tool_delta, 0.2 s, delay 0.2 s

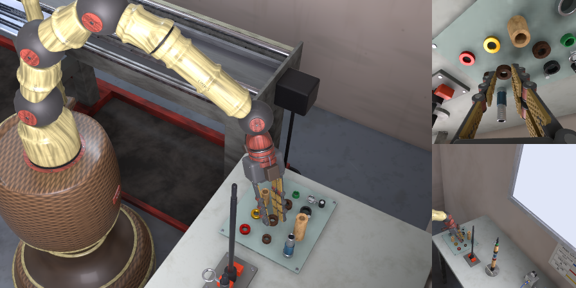R 146 1119 755, 19 92 -35, 88 0 48, 28. Camera 1166, 0 75 67, 100 0 0

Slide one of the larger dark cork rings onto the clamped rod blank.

R463489425498500495494
